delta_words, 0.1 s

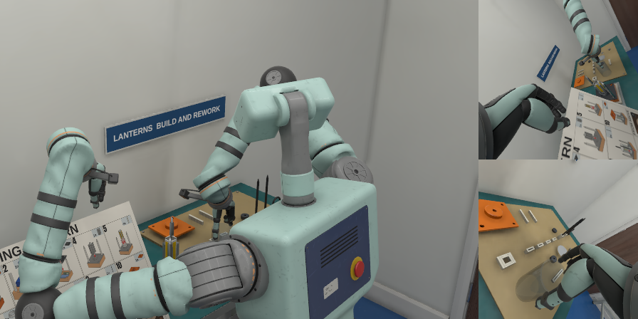R 1 857 1570, 0 100 0, 46 0 89, 49, tips 12 -2 105, 13 81 106, 5 37 62. L -265 634 1261, 1 99 17, -5 17 -98, 9, tips 13 -29 105, 18 -50 105, 4 -50 106. Base. Camera 957, 2 39 92, 100 -5 0

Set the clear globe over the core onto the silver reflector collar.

R down 5 tipaway 0 close 1t500500500i500500500m500500499 L right 0 tipaway 0 close 1i500500499m500500500 B500500500
